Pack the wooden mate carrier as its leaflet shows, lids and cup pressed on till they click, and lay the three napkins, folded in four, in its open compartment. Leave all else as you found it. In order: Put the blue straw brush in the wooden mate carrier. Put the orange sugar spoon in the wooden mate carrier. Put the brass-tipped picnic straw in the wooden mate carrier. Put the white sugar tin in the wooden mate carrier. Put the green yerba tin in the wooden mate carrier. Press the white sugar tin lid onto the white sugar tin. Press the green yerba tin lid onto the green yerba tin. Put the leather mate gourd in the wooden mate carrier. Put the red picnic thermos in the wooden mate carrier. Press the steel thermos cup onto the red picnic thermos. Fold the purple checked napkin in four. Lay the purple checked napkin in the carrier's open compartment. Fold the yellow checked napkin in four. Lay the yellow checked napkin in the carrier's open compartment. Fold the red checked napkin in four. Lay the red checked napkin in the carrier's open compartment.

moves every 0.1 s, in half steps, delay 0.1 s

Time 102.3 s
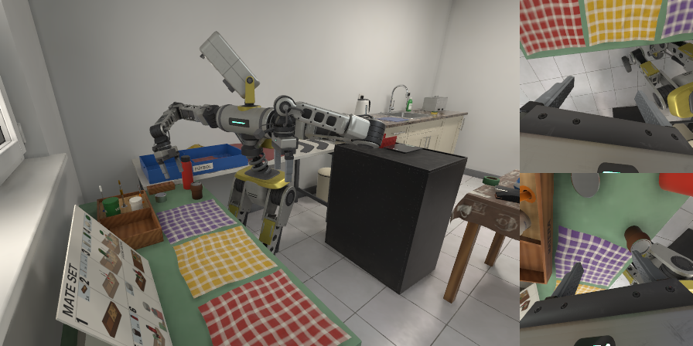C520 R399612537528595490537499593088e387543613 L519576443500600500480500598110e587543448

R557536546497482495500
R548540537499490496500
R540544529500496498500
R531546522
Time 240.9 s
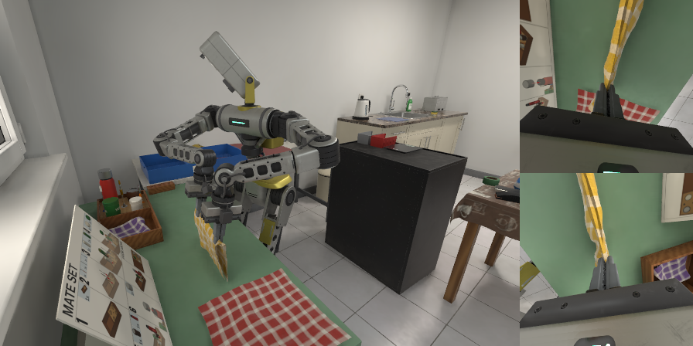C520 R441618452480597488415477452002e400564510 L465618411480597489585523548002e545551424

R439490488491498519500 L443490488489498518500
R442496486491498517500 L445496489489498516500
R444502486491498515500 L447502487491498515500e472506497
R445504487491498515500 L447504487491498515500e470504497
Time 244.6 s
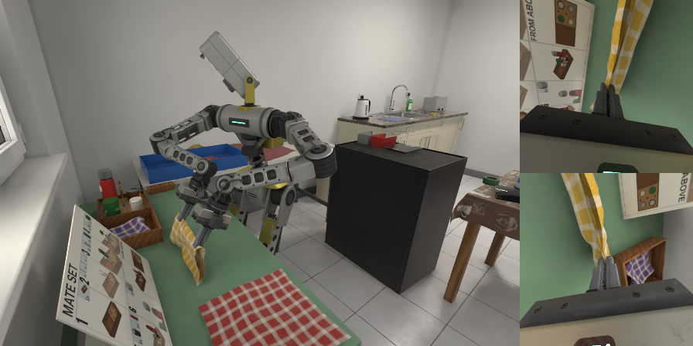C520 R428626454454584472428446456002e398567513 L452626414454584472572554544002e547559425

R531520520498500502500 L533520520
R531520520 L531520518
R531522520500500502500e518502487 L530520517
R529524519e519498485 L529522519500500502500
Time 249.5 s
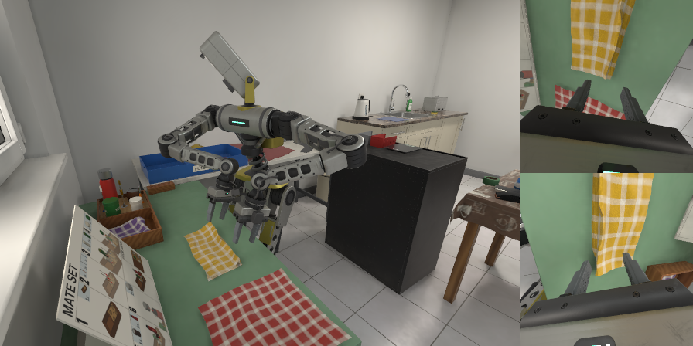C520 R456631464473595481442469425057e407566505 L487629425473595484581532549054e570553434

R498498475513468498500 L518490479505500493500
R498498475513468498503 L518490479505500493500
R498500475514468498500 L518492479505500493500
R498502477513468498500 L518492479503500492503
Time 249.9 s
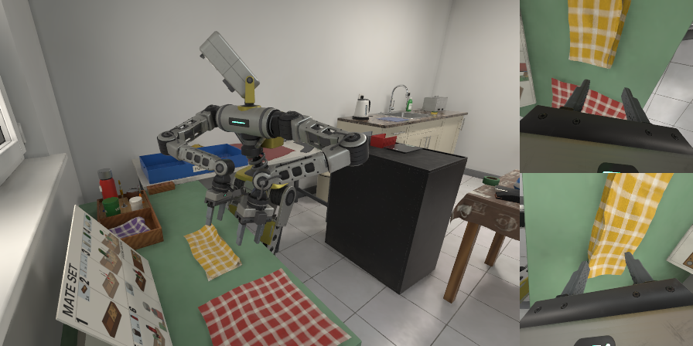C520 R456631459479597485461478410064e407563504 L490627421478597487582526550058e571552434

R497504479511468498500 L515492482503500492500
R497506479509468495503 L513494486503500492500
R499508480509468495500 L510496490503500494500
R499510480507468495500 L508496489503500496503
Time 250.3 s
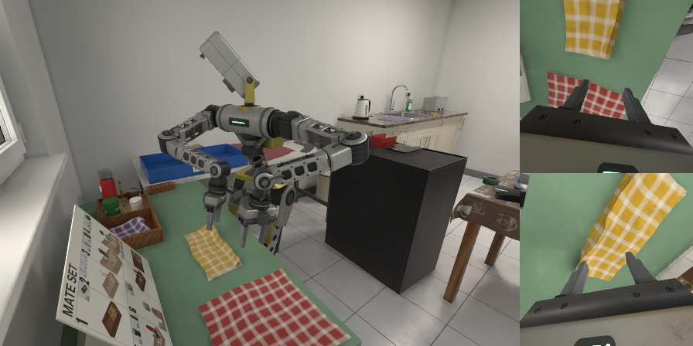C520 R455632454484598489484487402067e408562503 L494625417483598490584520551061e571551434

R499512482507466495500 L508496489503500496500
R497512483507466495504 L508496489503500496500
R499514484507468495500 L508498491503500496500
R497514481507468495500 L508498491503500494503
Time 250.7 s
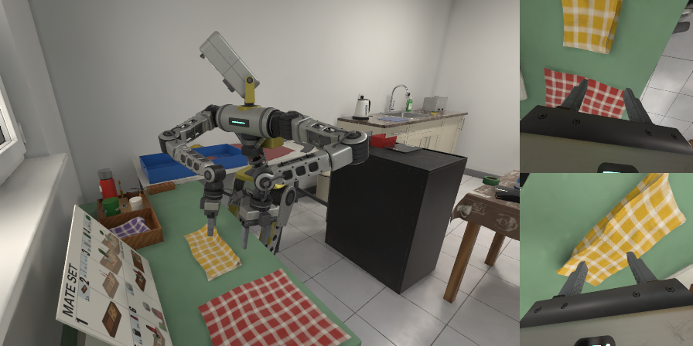C520 R455634450491599492511493401071e410563503 L496624414486599492584516551064e571551434

R497512481507466495500 L508496491
R497512481507466495503 L508496491501500496500
R499514484507466495500 L507498493503500494500
R498514486507466495500 L505498493503500494503
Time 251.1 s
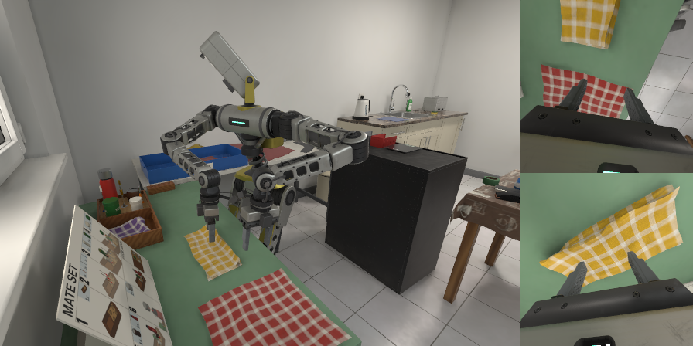C520 R454637446496600496535497406074e413564502 L498624412490599493585512551067e570550433

R498512489507470495500 L505498493503500496500
R499512492505474497500 L505498495
R499522492502484498500 L505496493500500498500
R497532491 L506496491
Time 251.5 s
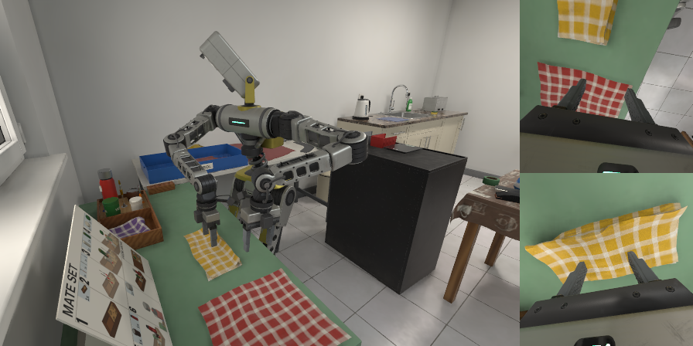C520 R454640444500600499553500415074e415566501 L498623411492600495585510552070e570550433

R499532494500498500500 L505498493
R500524498
R500516500
R498512500 L500500498
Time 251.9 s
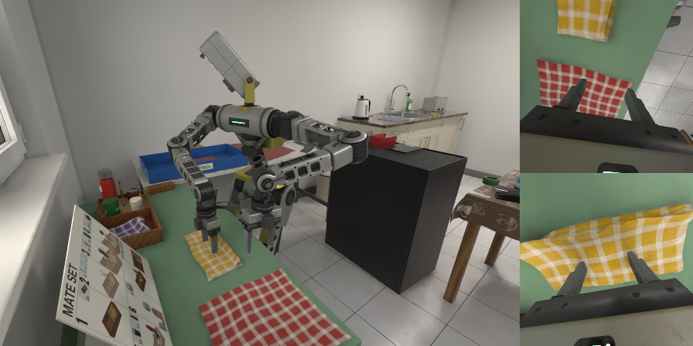C520 R454647442500600500556500417074e418569501 L500623410493600495585509552070e570550433

R500510500
R500510500
R500510500
R500510500
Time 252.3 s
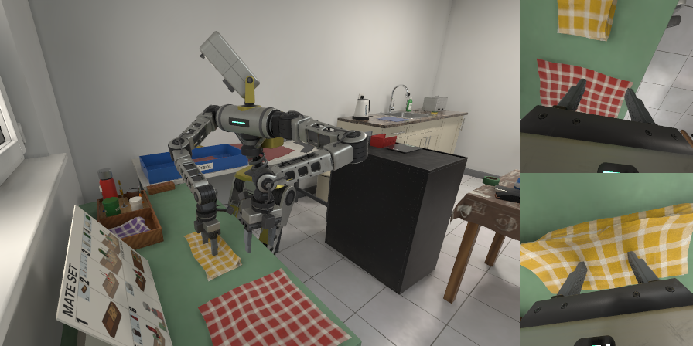C520 R454649442500600500555500417074e419570501 L500623409493600495585509552070e570550433

hold
hold
R500508500500500500493
hold
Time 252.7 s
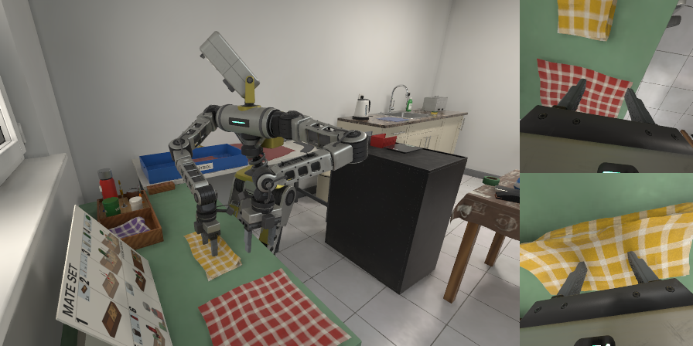C520 R454649442500600500556500417072e419570501 L500623409493600495585509552070e570550433

hold
hold
R500508500500502498491
hold
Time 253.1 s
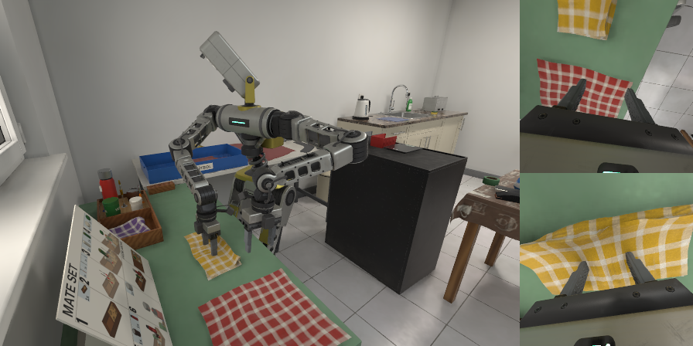C520 R454649442500600500555500417059e419570501 L500623410493600495585509552070e570550433

R500508502500500500492
hold
R500508502500500500492
hold
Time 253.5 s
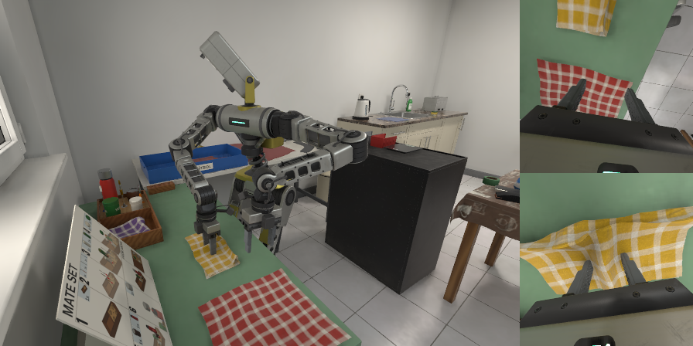C520 R454649442500600500555500417043e419570501 L500623410493600495585509552070e570550433

R500508502500500500491
hold
R500508502500500500492
hold
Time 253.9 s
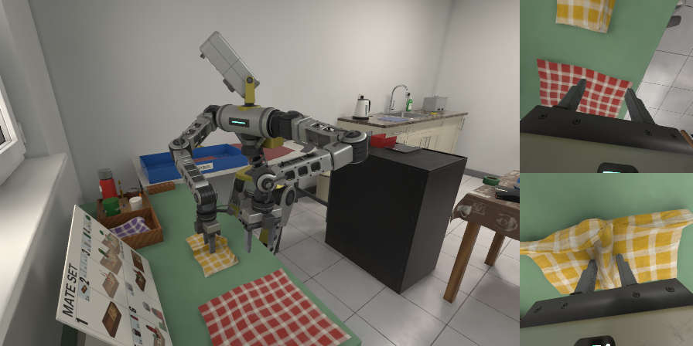C520 R454649442500600500555500417027e419570501 L500623410493600495585509552070e570550433

R500508502500500500492
hold
R500508500500500498490
R500508500502500498490
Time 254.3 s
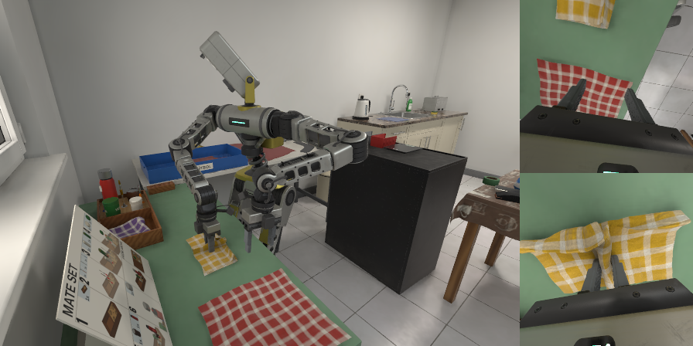C520 R454649442500600500555500417012e419570501 L500623410493600495585509552070e570550433

R500508502502500500494
R500508502500500500494
hold
hold
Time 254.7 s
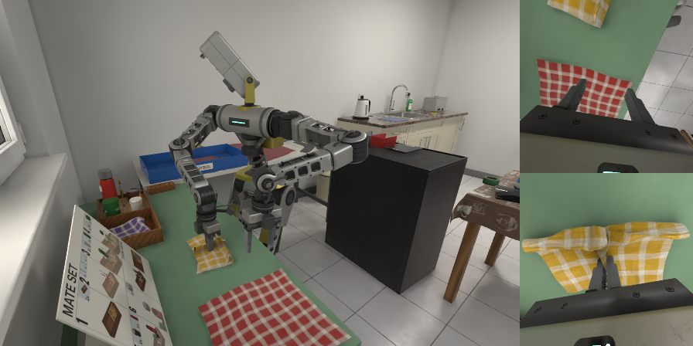C520 R454649442500600500555500417004e419570501 L500623410493600495585509552070e570550433

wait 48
R500496502
R498484502500502500500
R498468500
R500456500500502502500
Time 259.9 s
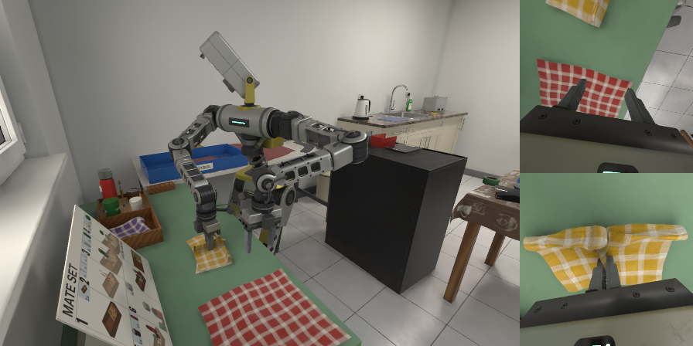C520 R454647442500600500555500416004e417569501 L500623409493600495585509552070e570550433

R498452500500502502500
R498452500500504500500
R498452500
R498450500500502500500
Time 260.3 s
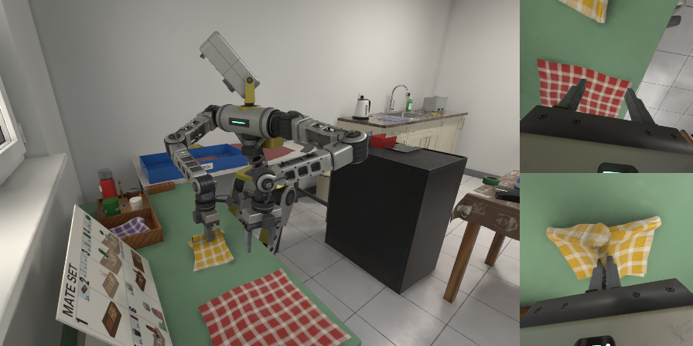C520 R453636442500600499553500415004e414563501 L500623409493600495585509552070e570550433

R498452502500502502500
R498452502500502502500
R493452503500502500500
R489454506500504500500
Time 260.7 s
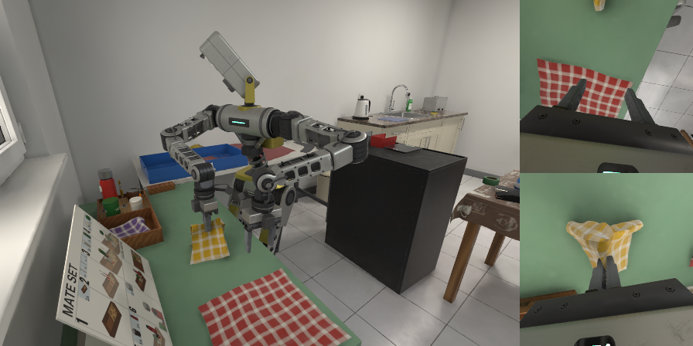C520 R453627442499600499552500415004e412558500 L500623409493600495585509552070e570550433

R484458509498510502500
R480462513495516505500
R471462517493524507500
R464462520491530507500
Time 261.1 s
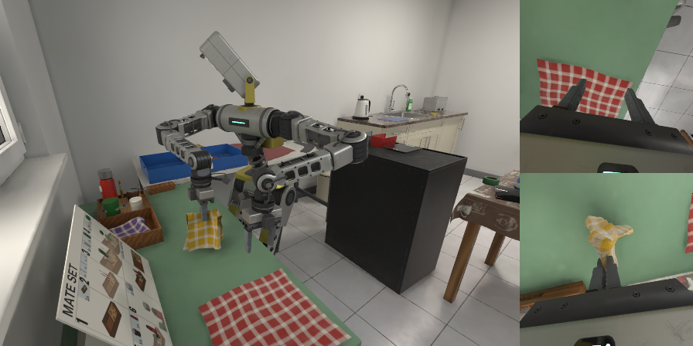C520 R449617445496600497544498410004e405551503 L500623409493600495585509552070e570550433

R457466523491534507500
R455468527491534507500
R454470529491534507500
R454470529493534507500
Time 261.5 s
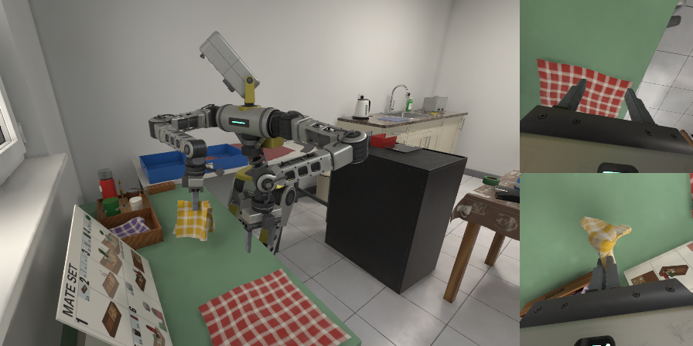C520 R441610450491599491523494403004e398547508 L500623409493600495585509552070e570550433

R453472528493534507500
R451474528490532509500
R447476525491532507500
R447480525489532504500
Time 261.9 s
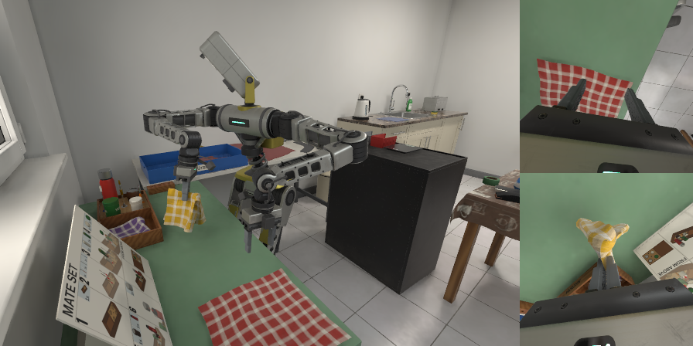C520 R429603457482597487496486401004e389542517 L500623409493600495585509552070e570550433

R445486523487534504500
R441490522487534504500
R439492522487532502500
R439494522487532502500
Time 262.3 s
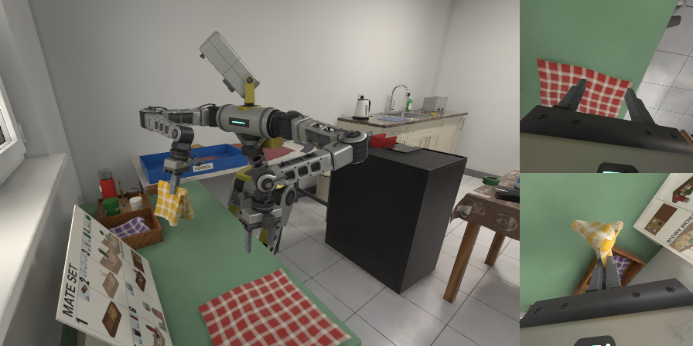C520 R417600462476596484472477407004e382541526 L500623409493600495585509552070e570550433

R439496522486532502500
R438496520486532502500
R438496520487532502500
R440498516487532502500
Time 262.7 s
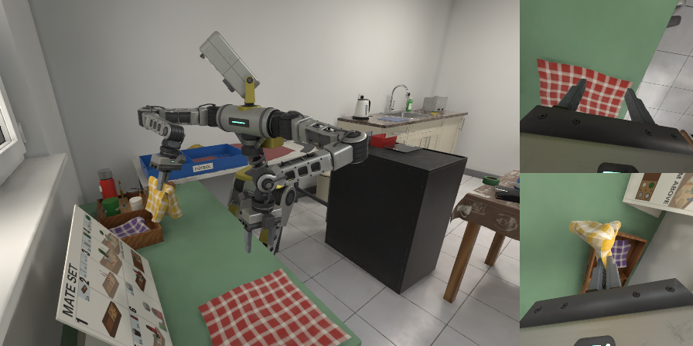C520 R404599466470593480451467419004e376541536 L500623409493600495585509552070e570550433

R443498513487530502500
R446498509487526502500
R446500505487522502500
R445500501487520502500
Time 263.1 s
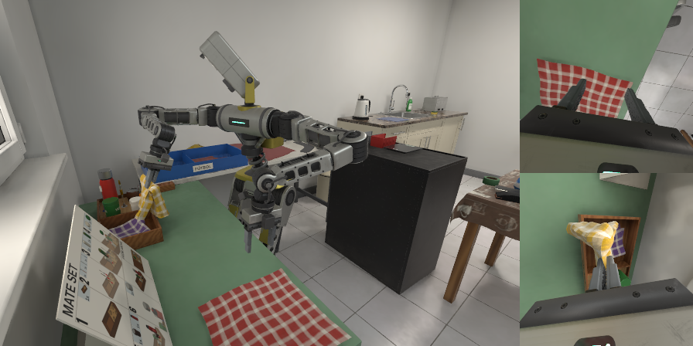C520 R391598469465591478436460435004e374543544 L500623409493600495585509552070e570550433

R444500496489518502500
R448502495490518500500
R460502495492514501500
R472502497494510501500
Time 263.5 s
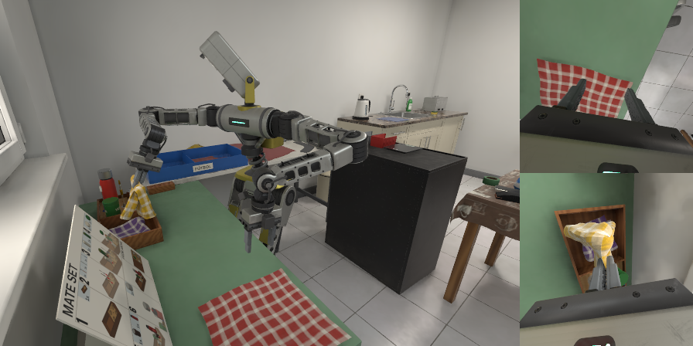C520 R380599469461589476428454448004e372544548 L500623409493600495585509552070e570550433

R486500498
R496500499
hold
hold
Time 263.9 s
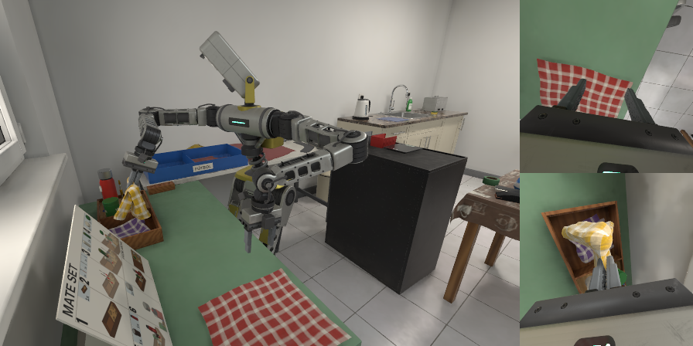C520 R377599468460588476427453451004e372544548 L500623409493600495585509552070e570550433

R500500500
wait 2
R491500494498502502500
R480500488497502504500
R465502480495502505500
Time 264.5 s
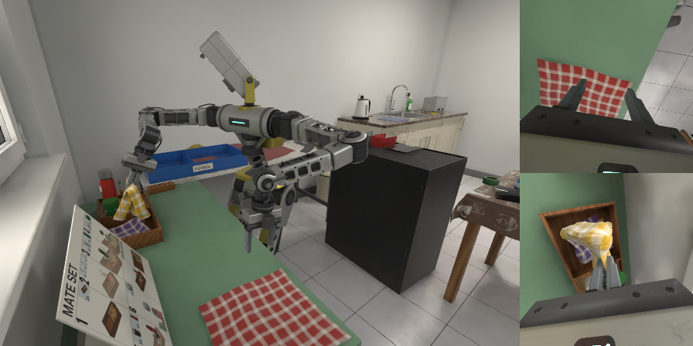C520 R376599467459588475427452452004e372544548 L500623409493600495585509552070e570550433

R454502474492502509500
R446502470492502511500
R445500468492502511500
R443500466492502511500
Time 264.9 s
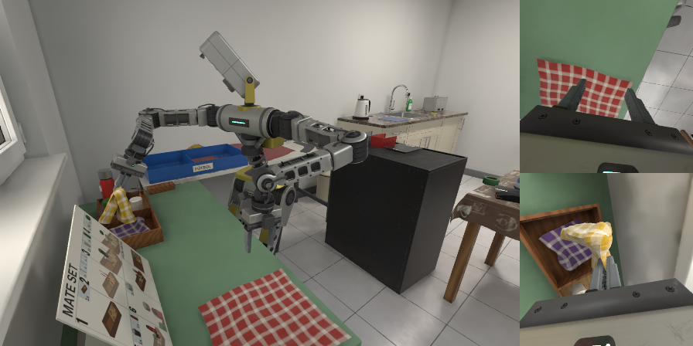C520 R364599461452583471430444456004e373546546 L500623409493600495585509552070e570550433

R445502466490502510500
R447504469490500510500
R450506471492500513500
R452506472491500515500
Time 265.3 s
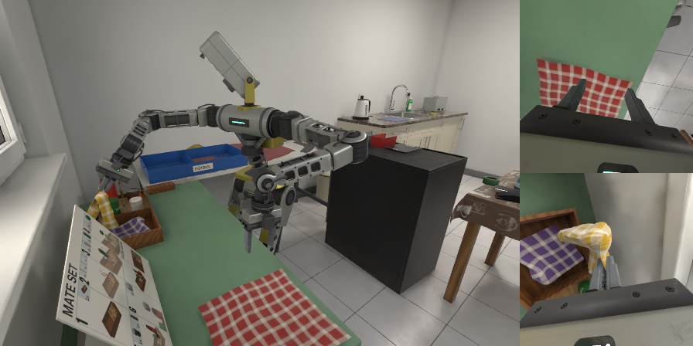C520 R352600454445577467435436460004e374548543 L500623409493600495585509552070e570550433

R454508472491500515500
R454512472491500515500
R458516473489500514500
R467524480492500511500
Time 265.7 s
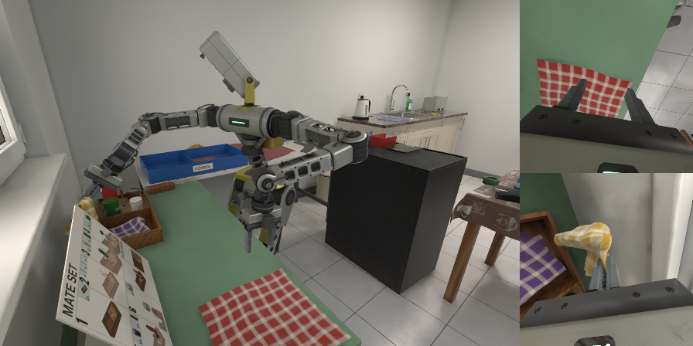C520 R343602449438569463441428464004e375550540 L500623409493600495585509552070e570550433

R478530486495500507500
R487536492
R494540497
R506540503500500502500
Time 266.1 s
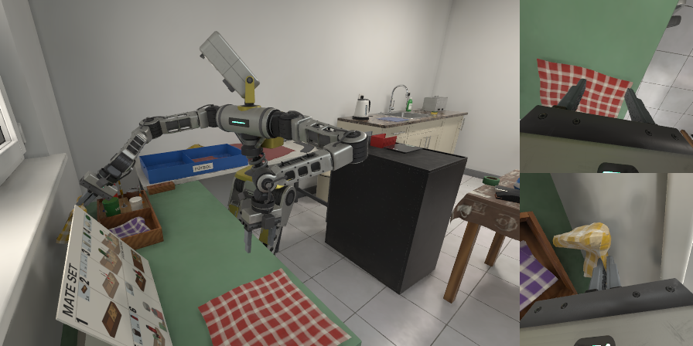C520 R339610446435565461444424466004e377555537 L500623409493600495585509552070e570550433

R515536509
R524530514
R529522519
R533516522
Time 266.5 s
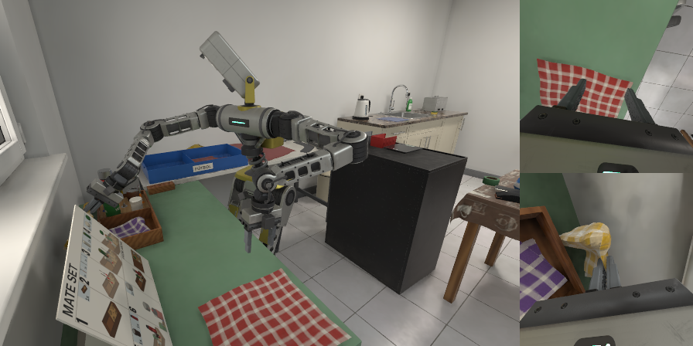C520 R344617449435565460445424466004e377559539 L500623409493600495585509552070e570550433

R533514522
R533514522
R533514520
R533516520500500498500e496500510
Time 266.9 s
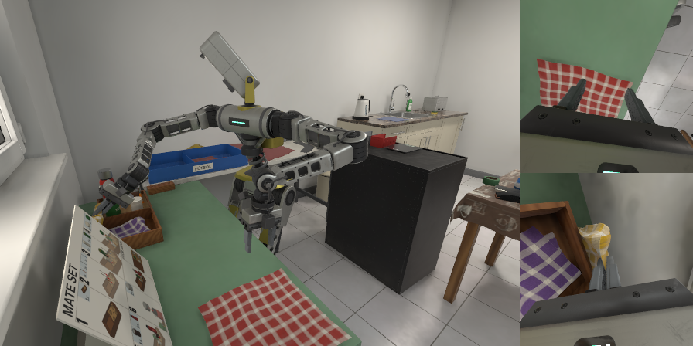C520 R351620453435564460445424466004e376560542 L500623409493600495585509552070e570550433

R531518520503500494500
R531516520505500493500
R531518520505500493500
R531518520503500492500
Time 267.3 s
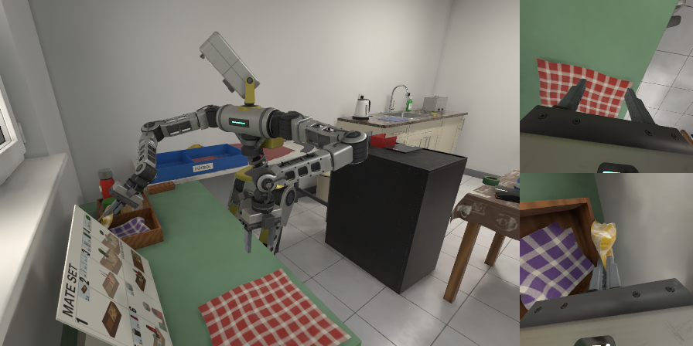C520 R358624457438568462442427464004e375560544 L500623409493600495585509552070e570550433

R531518520503500492500
R530516517505500493500
R528518517505500493500
R526518517506500491500
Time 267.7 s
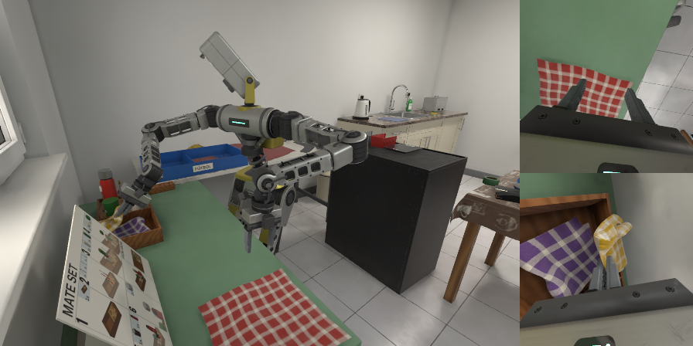C520 R364627461441572464438431462004e375561545 L500623409493600495585509552070e570550433

R524518516506500491500
R520516514505500493500
R517514509505500495500
R509508506503500496500
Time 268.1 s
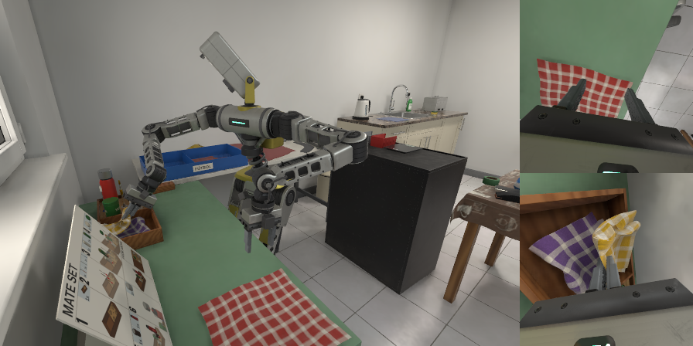C520 R369631464446577467434437459004e375563546 L500623409493600495585509552070e570550433

hold
R500500500
hold
hold
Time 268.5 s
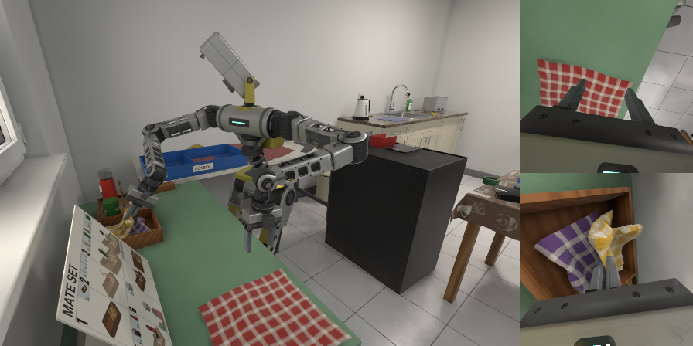C520 R369631464446578467434437459004e375563546 L500623409493600495585509552070e570550433

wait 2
R507504505500500498500
R517508509503500496500
R522512514503500494500
R524514514503500492500
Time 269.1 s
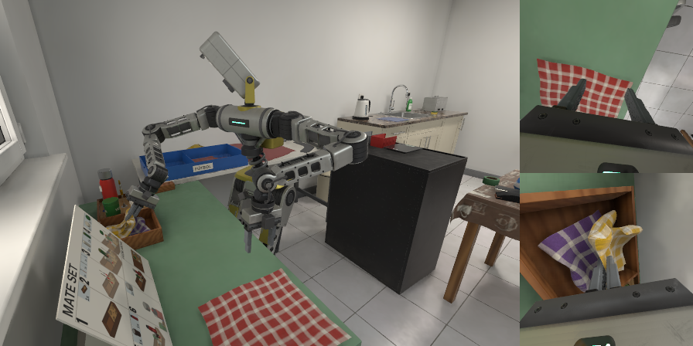C520 R372633466448579468433439459004e375564546 L500623409493600495585509552070e570550433

R522516516505500493500
R522516514505500493500
R522516512505500493500
R518516511503500492500
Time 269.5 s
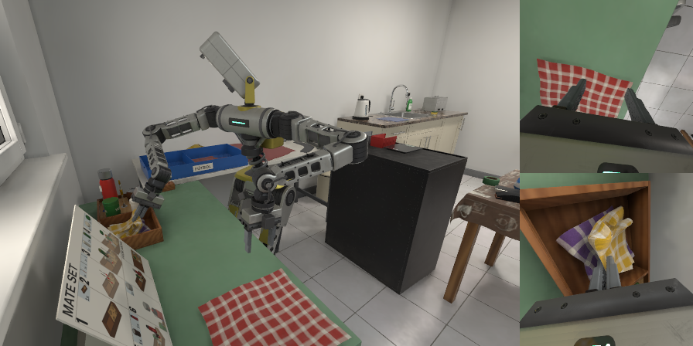C520 R376636469452582470430443457004e375564547 L500623409493600495585509552070e570550433

R517516509503500492500
R513514508503500494500
R508508503503500496500
hold
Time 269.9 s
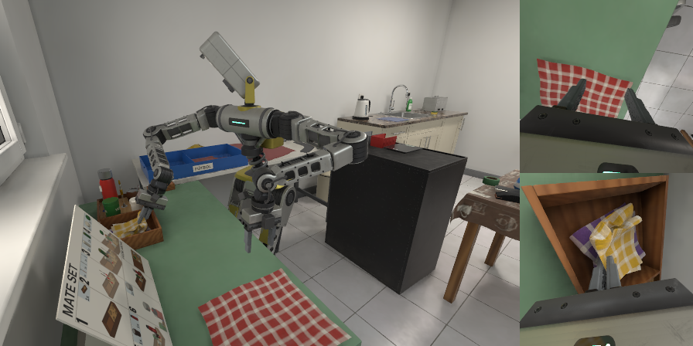C520 R380639471456586473427448455004e376566547 L500623409493600495585509552070e570550433

R500500500
hold
R500500500500500500516
hold
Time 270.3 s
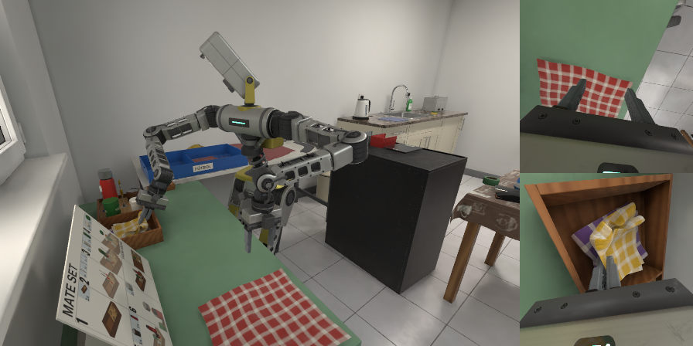C520 R380639471457586473427449455009e376566547 L500623409493600495585509552070e570550433

hold
hold
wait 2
R504490503
R509480506
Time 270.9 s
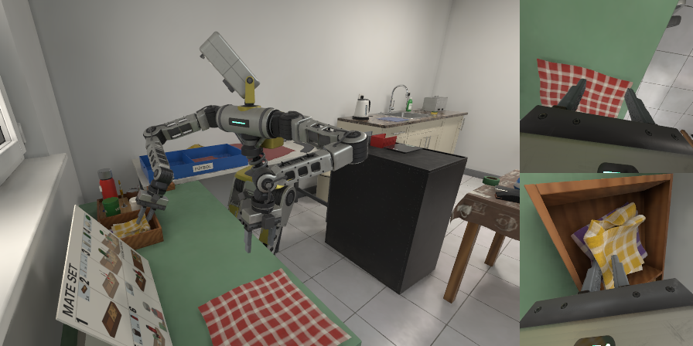C520 R380639471457586473427449455020e375566547 L500623409493600495585509552070e570550433

R513470508
R514468511
R517466509e496482501
R521466510500500500503e496480497
